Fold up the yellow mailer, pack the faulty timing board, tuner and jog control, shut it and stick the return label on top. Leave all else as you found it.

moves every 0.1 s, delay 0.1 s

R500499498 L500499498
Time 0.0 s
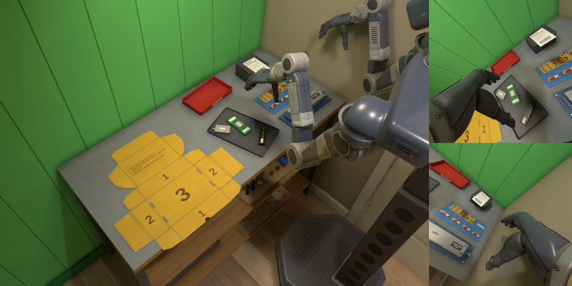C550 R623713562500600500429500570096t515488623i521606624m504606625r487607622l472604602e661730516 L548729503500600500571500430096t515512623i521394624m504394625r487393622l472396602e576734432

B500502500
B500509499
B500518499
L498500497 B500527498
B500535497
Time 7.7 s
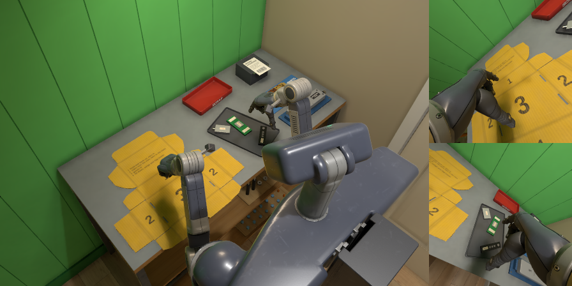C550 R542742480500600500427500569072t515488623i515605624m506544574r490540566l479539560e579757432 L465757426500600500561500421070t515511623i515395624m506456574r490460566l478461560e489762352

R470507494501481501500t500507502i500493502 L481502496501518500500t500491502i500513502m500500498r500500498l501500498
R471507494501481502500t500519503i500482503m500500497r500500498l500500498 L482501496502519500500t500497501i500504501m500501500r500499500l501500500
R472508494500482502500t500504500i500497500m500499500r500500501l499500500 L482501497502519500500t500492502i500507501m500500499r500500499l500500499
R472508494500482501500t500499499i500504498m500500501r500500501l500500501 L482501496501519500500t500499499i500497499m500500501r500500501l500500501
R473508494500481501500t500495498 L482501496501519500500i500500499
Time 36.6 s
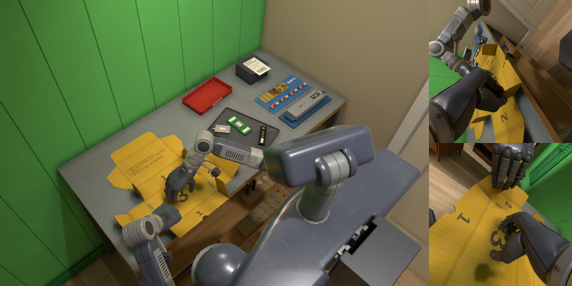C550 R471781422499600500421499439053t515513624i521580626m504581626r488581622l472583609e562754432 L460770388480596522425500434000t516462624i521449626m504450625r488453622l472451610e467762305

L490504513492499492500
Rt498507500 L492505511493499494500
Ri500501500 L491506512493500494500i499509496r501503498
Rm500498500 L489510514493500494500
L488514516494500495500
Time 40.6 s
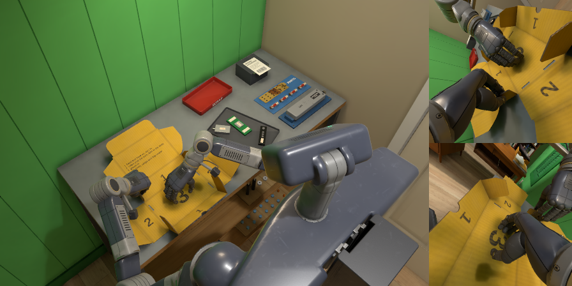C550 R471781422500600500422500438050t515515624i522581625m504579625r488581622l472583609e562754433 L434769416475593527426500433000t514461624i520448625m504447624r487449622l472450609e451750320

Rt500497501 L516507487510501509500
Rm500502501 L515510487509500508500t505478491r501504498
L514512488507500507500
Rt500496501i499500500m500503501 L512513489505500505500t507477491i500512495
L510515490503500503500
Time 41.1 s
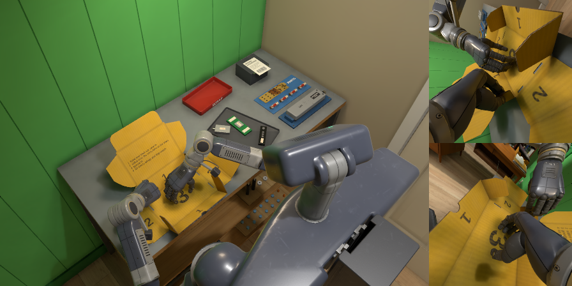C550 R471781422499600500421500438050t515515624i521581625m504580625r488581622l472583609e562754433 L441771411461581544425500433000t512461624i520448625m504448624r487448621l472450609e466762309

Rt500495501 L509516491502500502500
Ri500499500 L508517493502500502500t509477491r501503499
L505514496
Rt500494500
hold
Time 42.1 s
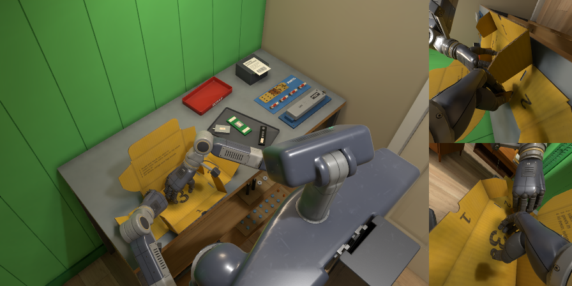C550 R471781422499600500421500438051t515515624i521581625m504580625r488581622l472583609e562754433 L444776407457577548426500433000t515461624i521448625m504447624r488448622l472450609e476767307

R502510501t501492501 L494515503495498496500t507486495i499508497
R505495503 L493517504495498496500t501486495i499507497r500502499
R510476506t501496500i500497500m500500501r500497500l500498500 L492517504496498496500t500487496
R515460508t500506499i500499500m500497499e505489513 L494512503
R520458507t500513499i500497500m500496499r500495500l500496500 L498508500
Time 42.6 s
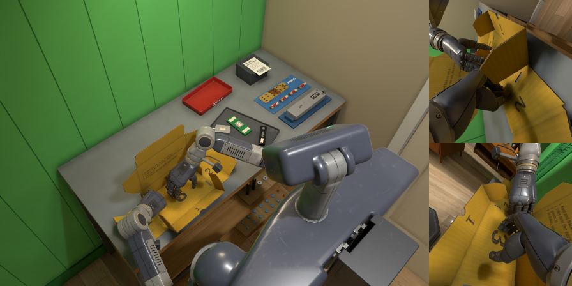C550 R475772424500600500421500438054t516511625i521579625m504581626r488579622l472581609e563752435 L443781409460581543427500432000t515461624i521448625m504447624r487448621l472449609e473766308

R524465506t499503500i500496500m500495499r500497500 Li500506498r501501500
R524474507t499500500i500499500m500499500r500496500l500496500
R529480507502499502500t500504500i500496500m500498500l500497500 Lt503488496
R536483507505497504500t500504500i500496500m500495500r500497500l500497500
R540491507508495507500t500504500m500495500
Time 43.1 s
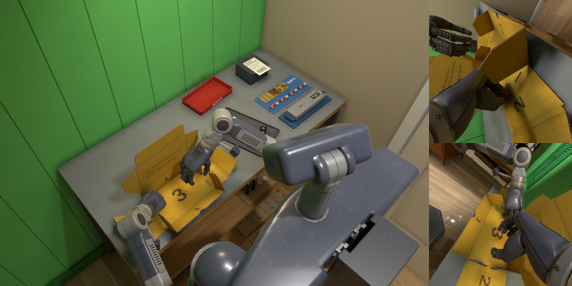C550 R488759427497600503422499438042t515519624i521575625m504577625r488574622l472576609e569750438 L443781409460581543427500432000t515461624i521448625m504447624r488448622l472449609e473765308

R538501506511494508500t500502500m500499500r500496500l500497500
R528510504509495507500t500507499i500496500m500499500r500497500l500497500
R516515502505497504500t500504500i500495500m500495500r500496500l500495500
R506518501t500504500m500495500r500497500
R501519500t500503500i500495500m500495500r500495500l500495500
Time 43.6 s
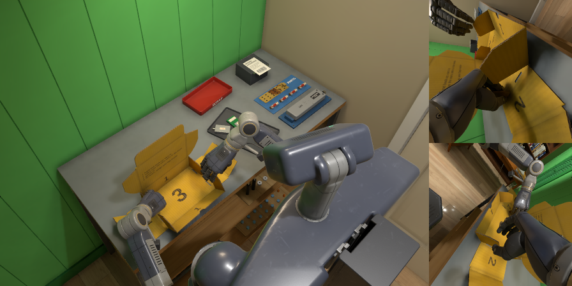C550 R503763430485598516427500432029t515525624i521568625m504570625r488569622l472570609e584760428 L443781409460581543427500432000t515461624i521448625m504447624r488448622l472449609e473765308

R500519500t500504500i500495500m500495500r500495500l500495500
R500517499i500495500m500495500r500495500l500495500e506506491 Lt504488496i499506498l500501500
R500512499501500500500t500503500i500495500m500495500r500495500l500495500
Rt499504500i500495500m500495500r500495500l500495500
Ri500495500m500495500r500495500l501495500
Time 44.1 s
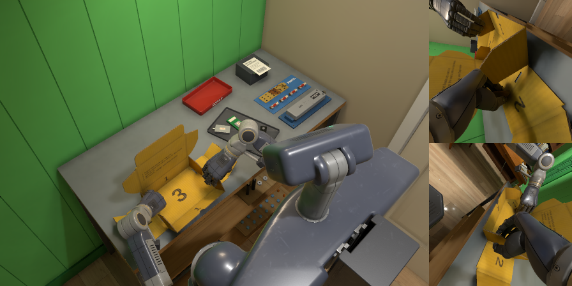C550 R503770430485598516427500432018t515529624i521561626m504563625r488562622l472563609e586763424 L443781409460581543427500432000t515461624i521448625m504447624r488448622l471448610e473765308

Rt500504500i500494500m500495500r500495500l501494500
Rt500504500i500494500m500495500r500495500l500495500
Rt500504500i500494500m500495500r500495500l500495500
Rt500504500i500495500m500495500r500495500l500496500
Rt500504500m500495500
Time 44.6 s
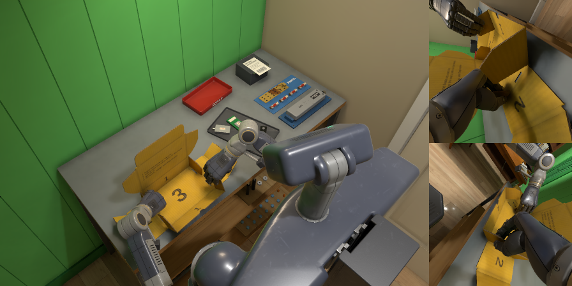C550 R503770430485598516427500432003t515536624i521553626m504554625r488553622l472555609e586763424 L443781409460581543427500432000t515461624i521448625m504447624r488448622l471448610e473765308

Rt500502500i500497499m500500499r500494500l500495500
Rt501506498i500495498m500500499 Lt505488496m500501500r500501499l500502499
R499501500t501510496i499493497m500500499
R498501500t501511496i499492497m500498499
Rt501511496r500497499l500499500
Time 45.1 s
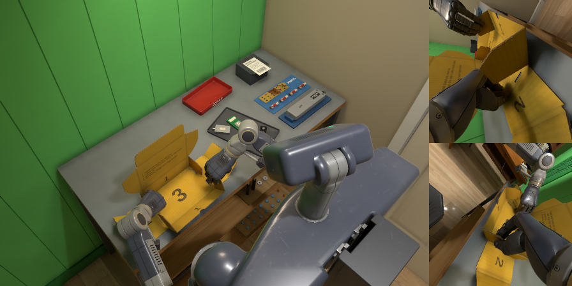C550 R503770430485598516427500432000t515537624i521551626m504552624r487548622l472550609e586763424 L443781409460581543427500432000t515461624i521448625m504447625r488447621l471449609e473765308

hold
Rr501497498
hold
R498501501498500499500t501516495i499490497m500498500 Lt506483494i499509497m500502499l501502499
R494503504495500495500t502522492i499487495m500497499r501497498 Lt507477490i499512495m500504498
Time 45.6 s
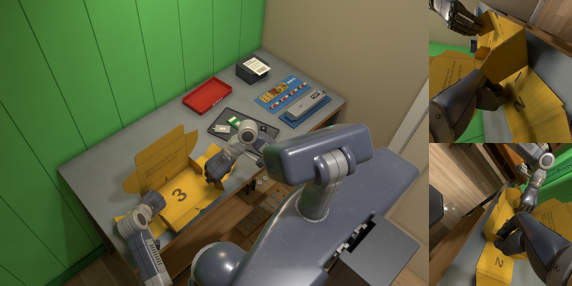C550 R502770431486598515427500432000t515537624i521551626m504551624r488548622l472549609e586762425 L443781409460581543427500432000t515461624i521448626m504447625r488447621l471449609e473765308

R490505507493500493500t502522491
R488507508493500493500t502522491i499487494m501497498 Lt507476490i499513495m501504498
R488510508494500494500 L499507499500500500500i499513494
R489513509495500495500 L499508499502500502500
R490515510496500496500i500488495 L500508498504500505500
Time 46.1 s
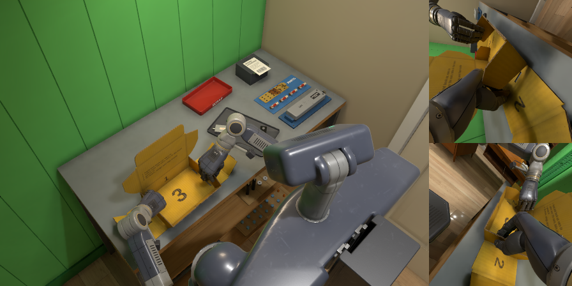C550 R497772434496600504427500431000t515538624i520550625m505551624r487550622l472549609e579757433 L443781409459580545427500432000t516460624i521448625m504447624r488447621l471449609e474766308

R492517509496500496500 L500509498506500506500
R494516505497500496500 L500509498506500506500
R497512502 L500509498506500506500t502477490r500502499l502502500
L499509499506500506500
Rr501493497l501499499 L498509499506499506500
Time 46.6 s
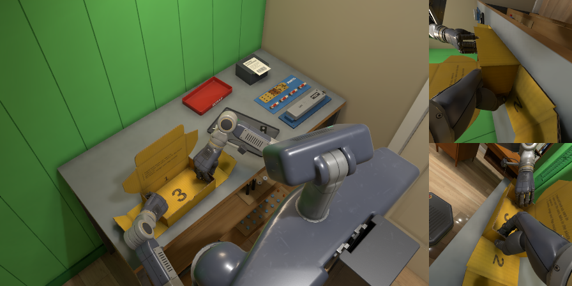C550 R494775437501600499427500431000t515538624i522550626m505551624r487550623l472549609e576755435 L443781409451569553427501432000t515461624i521449625m505447625r488447621l471448610e485770307

L498509500505499506500
L497509501505500507500
L497509501506500507500
hold
hold
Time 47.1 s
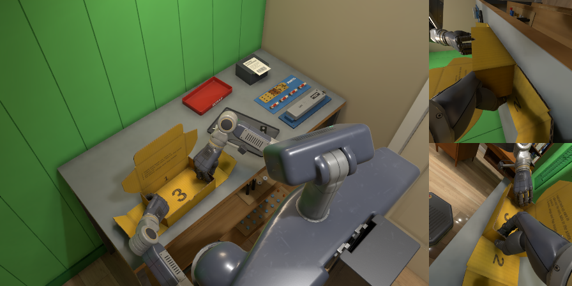C550 R495776438501600499427500432000t515538624i522551626m505551624r487550623l473548609e576755435 L443780409446562557428501431000t516461624i522448625m505447625r487447621l471448610e494772308

hold
hold
R501505498t502512496i498493497m500498499r501496498
R501504498t500501500i500499500m500499500r500499500
R501502498t500499500i500501500m500501500r500501500l500501500
R501496497499500500500
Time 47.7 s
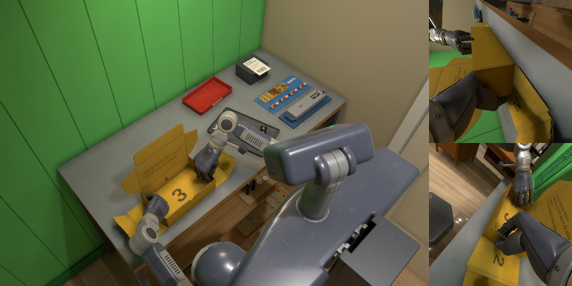C550 R495776437501600499427500431000t514537624i522552626m505551624r487550623l473548608e576755435 L443780409446562557428500431000t516461624i522448625m505447625r487447621l471448610e494772308

R502478494497500504500t500499500i501504501m500502500r500502500l500502500
R504463493495500508500t501502500i501502501m500501500r500501500l499500500
R508469502494500508500t501495499i501512499m500508500r500510500l499509500
R510484515494500506500t501497499i500506497m500504500r501508500l499510501
R511493522495500505500t500489500i500517497m500512501r500517500l499516501
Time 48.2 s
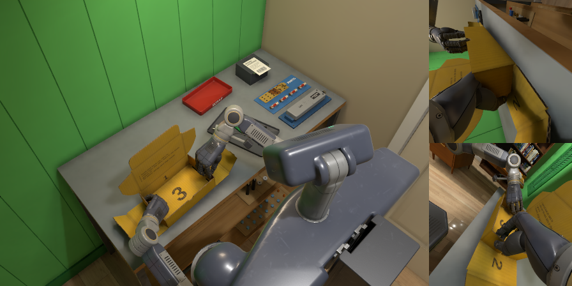C550 R496764436492599493428490432005t515535624i523555627m505554624r487553623l473551609e577755436 L442781408446562557428500431000t516461624i522448625m505447624r487448621l473450610e495772308

R512497523495500505500t500496501i499513498m500506502r500507499l500510500e510497504
R512499523495500504500t500490501i498515500m499512501r500511499l500513500
R512499523496500504500t500496500i499503501m499507500r500505499l500508500
R511499522496500505500t500493500i499503502m500509500r500508500l500510500
R512499522496500504500t500497500i500499501m500504500r500504500l500504500
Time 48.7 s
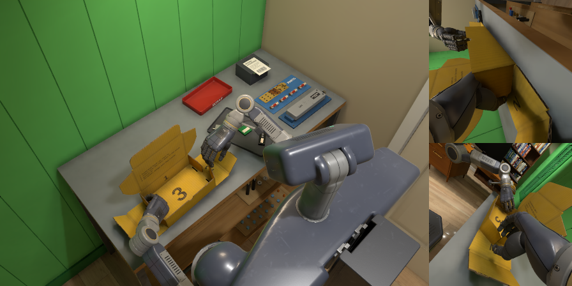C550 R504762449482597483429475434034t515523624i521574624m504570625r487571622l472572609e583753437 L443780409446562557428500431000t516461624i522448625m505447624r487448621l473450610e495772308

R512498523496500504500t500494500i500504501m500506500r500506500l500506500
R511499523496500504500t500496500i500502500m500503500r500503500l500503500
R510507521496500504500t500494500i500505500m500506500r500505500l500506500
R508515517496500504500
R504525510
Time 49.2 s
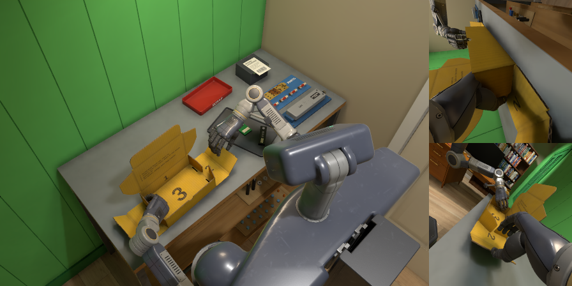C550 R509763460475594476432465436045t515517624i521577625m504577625r487578622l472580609e584751439 L443780409446562557428500431000t516461624i522448625m505447624r487448621l473450610e495772308

R500531502
R498522498 L498509501504501504500
R498508498
hold
hold
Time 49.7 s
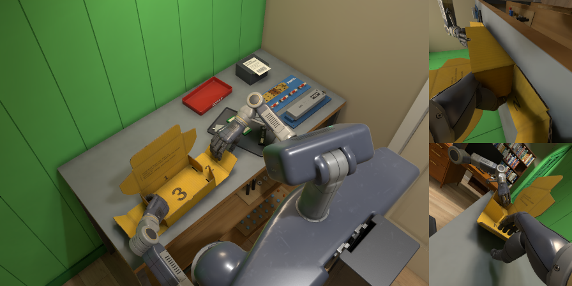C550 R510773462473593474432462437051t515514624i521580625m504580625r487580622l472583609e584753437 L443780409446562557428500431000t516461624i522448625m505447624r487448621l473450610e495772308

hold
hold
hold
R499499499
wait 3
L498509502502501506500
L498509502501501507500
L499509503500501508500
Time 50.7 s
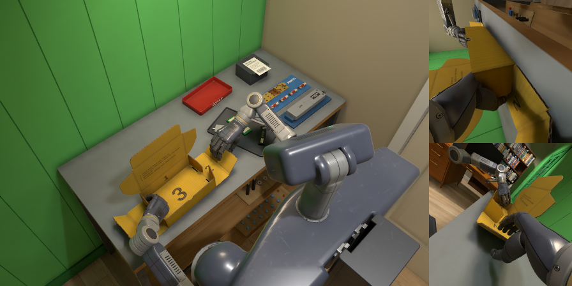C550 R510773462473593475432463436051t515514624i521580625m504580625r487580622l472583609e584753437 L443780409445562556428497431000t516461624i522448625m505447624r487448621l473450610e494772308

L499510502500501508500
L498509502
hold
L497509501
hold
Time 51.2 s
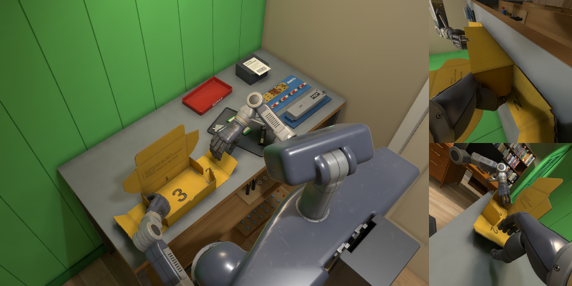C550 R510773462473593475432463436051t515514624i521580625m504580625r487580622l472583609e584753437 L443781409442561554428492431000t516461624i522448625m505448624r488448621l473450609e493772308

R497501499
R487506495499499501500 L497509501504501505500t502478491i498512495l500501499
R477511491497499503500 L497508501505502506500
R477509488497499503500 L498507501506502506500
R482503486497500503500e496503497 L498507501506501506500
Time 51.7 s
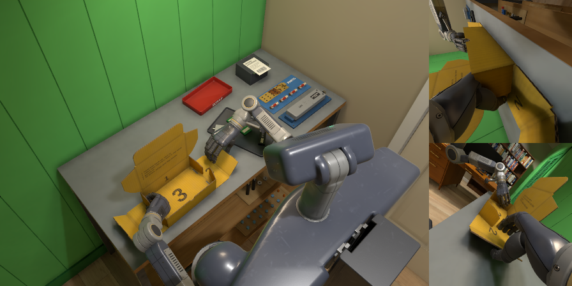C550 R503776459470591471434459437051t515514624i521580625m504580625r487580622l472583609e580754437 L443780409441559555428492431000t516460624i520448625m505448624r488448621l473451609e495772308

R487495487 Lt502479491
R490488489
R490482490
R489479489t501503500
R487478487
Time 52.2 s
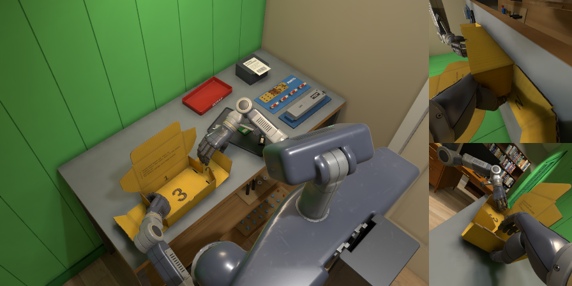C550 R497770454469590470435457438056t514509624i521580625m504580625r487580622l472583609e579754436 L443780409440558555428491431000t516460624i520447625m505448624r488449621l473451609e496772309

R486478485501500499500t501506500
R483480482502500498500t501509500
R480484480t502512500
R478488478t502516499
R482490482t502512499
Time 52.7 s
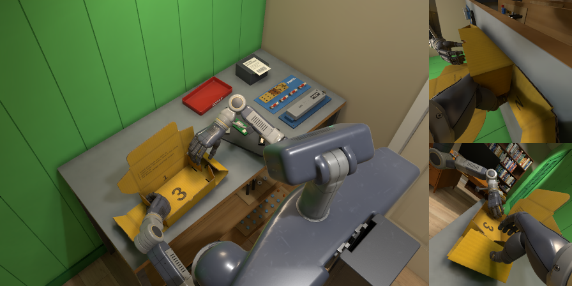C550 R488760446471591472434459437051t515514624i521580625m504580625r487580622l472583609e574752437 L443780409440558555428491431000t516460624i520447626m505448624r488449621l473451609e497772309

R501489500498500502500t501508499
R521487520496500504500t500499500
R533489533496500505500t499495501e516493509
R537493537496500504500t499494501
R539498538497500503500
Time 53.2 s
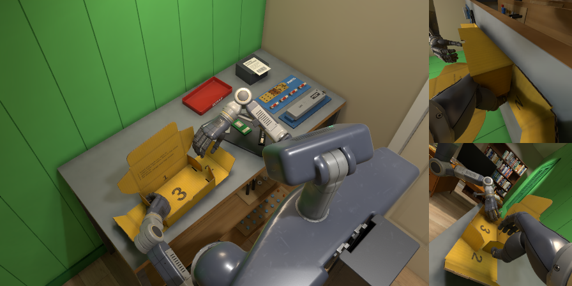C550 R496755453466588468436453439048t516517624i521580625m504580625r487580622l472583609e577751439 L443780409440558555428491431000t516460624i520447626m505448624r488449621l473451609e497772309

R537505536497500503500
R531516531498500502500
R522527522498500501500
R504530504496500503500
R488527488495499505500
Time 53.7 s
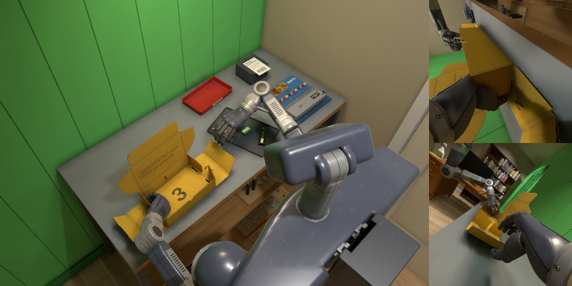C550 R512764469460583462440444443050t515514625i521580625m504580625r487580622l472583609e582749442 L443780409440558555428491431000t516460624i520447626m505448624r488449621l473451609e497772309

R478517479495499508500t500499500
R475507477496500510500
R475499476498500510500e496512487
R475494476500500510500
R474494477502500509500
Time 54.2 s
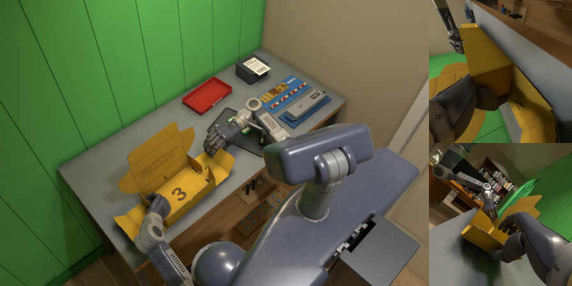C550 R499767457447573457451432445052t515512625i521580625m504580625r487580622l472583609e579755434 L443780409440558555428491431000t516460624i520447626m505448624r488449621l473451609e497772309

R473497477504499509500
R474500476505499508500t500504500
R476502477505500506500t501507500
R484502485504500504500t501507500
Rt501505500
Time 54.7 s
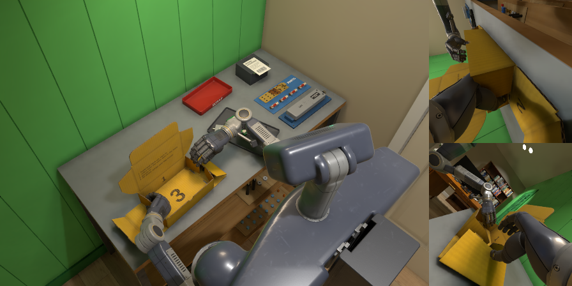C550 R487767447438569463460432439051t515514624i521580625m504580625r487580622l472583609e575759429 L443780409439558555429491430000t516460624i520447626m505448624r488449621l473451609e497772309

hold
hold
hold
R507500508500500494500
R515500517500499488500t500500499
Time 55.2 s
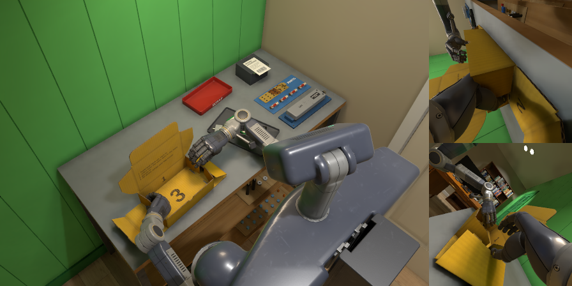C550 R488767449440571463458433439048t515517624i521580625m504580625r487580622l472583609e576759430 L443780409439558555429491430000t516460624i520447626m505448624r488449621l473451609e498772309

R518501521501499486500
R517503521502499485500t500498500
R516505519503500485500t500497500
R514508518504500485500e504485517
R510515513506500486500t500499500
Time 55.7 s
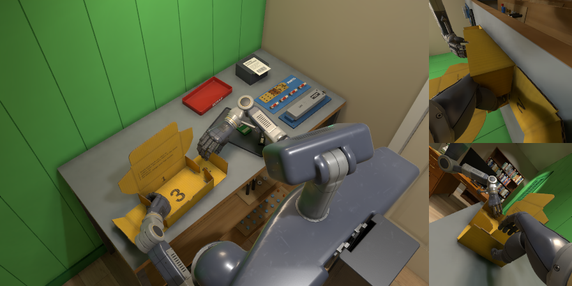C550 R499770460462586465442449436051t515514624i521580625m504580625r487580622l472583609e577751439 L443780409439557555429491430000t516460624i520447626m505448624r488449621l473451609e497772309

R505520507507501489500
R501514502505501493500
R500505500
hold
hold
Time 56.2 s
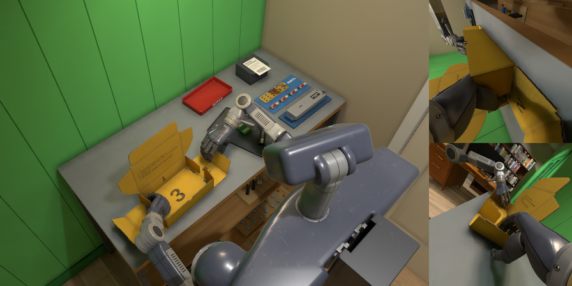C550 R501776462472592471436460434051t515514624i521580625m504580625r487580622l472583609e577750441 L443780409439557555429491431000t516460624i520447626m505448624r488449621l473451609e497772309

R502477498498500502500
R504456496495500504500 L498508500504502504500
R501455488494500506500
R496467477494500506500 L498507500504502504500
R489484464493500506500e502515485
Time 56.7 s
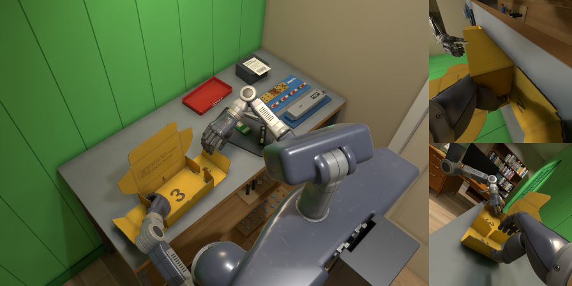C550 R501759457465587465440450438051t515514624i521580625m504580625r487580622l472583609e578751440 L443780409439557555429491431000t516460624i520447626m505448624r488449621l473451609e498772309

R483500457493500506500
R482518459
R483528466 L498508500
R482522473499499501500
R480510479 L498508500
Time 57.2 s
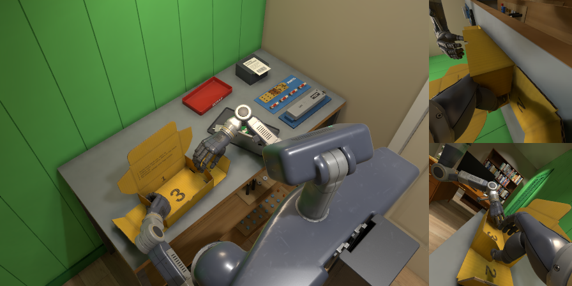C550 R492766438460582459443443441051t515514624i521580625m504580625r487580622l472583609e578760428 L443780409439557555429491431000t516460624i520447626m505448624r488449621l473451609e498772309

R481502482500500500500
R485500483
R489500482t500500501
R492500481
R496500480
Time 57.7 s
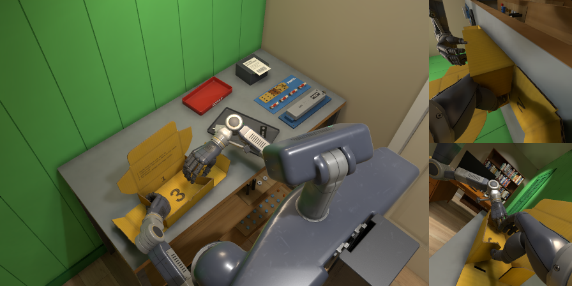C550 R484767429461582459443443441052t515513625i521580625m504580625r487580622l472583609e575762425 L443780409439557555429491431000t516460624i520447626m505448624r488449621l473451609e498772309

R499500481
R502500484
R503499487
R502500492
R500500498
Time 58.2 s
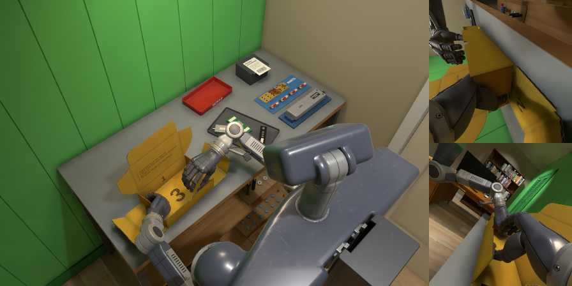C550 R485767422460582459443443441052t514513625i521580625m504580625r487580622l472583609e577765420 L443780409439557555429491431000t516460624i520447626m505448624r488449621l473451609e498772309

R497500509t501502499
R496500519e497491515
R499500524e498490516
R505500524e500492513
R511499521t500499500
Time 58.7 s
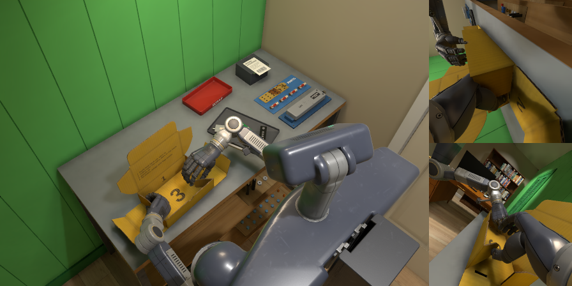C550 R485767431460582458443443441050t515515624i521580625m504580625r487580622l472583609e576761427 L443780409439557555429491431000t516460624i520447626m505448624r488449621l473451609e498772309

R515498519
R517489521
R518479526
R517477533503500497500
R516482538506500494500
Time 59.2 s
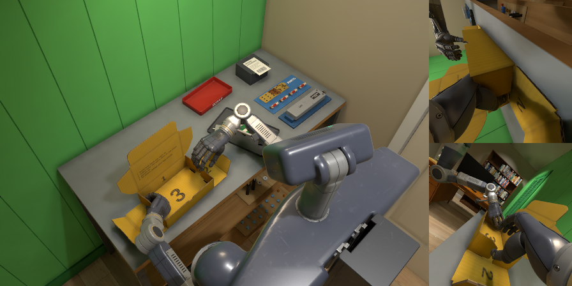C550 R494761443461582459443443441051t515514624i521580625m504580625r487580622l472583609e577758431 L443780409439557555429491431000t516460624i520447626m505448624r488449621l473451609e498772309

R516492541507500493500
R515505540507500494500
R509522527505500495500
R502535512504500496500e502498503
R496539500503500497500
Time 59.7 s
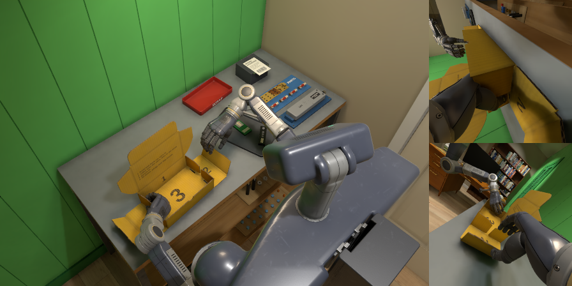C550 R501767462470590468438457435051t515514624i521580625m504580625r487580622l472583609e578748442 L443780409439557555429491431000t516460624i520447626m505448624r488449621l473451609e498772309

R494535495503500498500
R495521494
hold
hold
R499499498
R498500497
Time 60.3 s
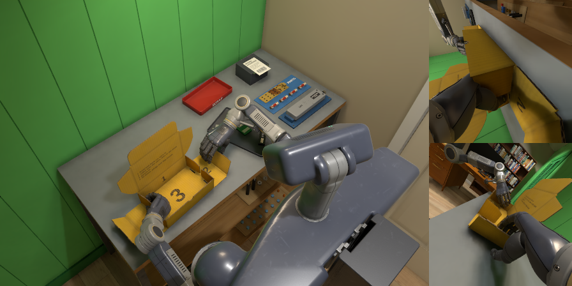C550 R500776461472591471437459434051t515514624i521580625m504580625r487580622l472583609e577751440 L443780409439557555429491431000t516460624i520447626m505448624r488449621l473451609e498773309

R494502492499501501500
R490504487498501502500
R489502487498500502500
R491498490
R493490493
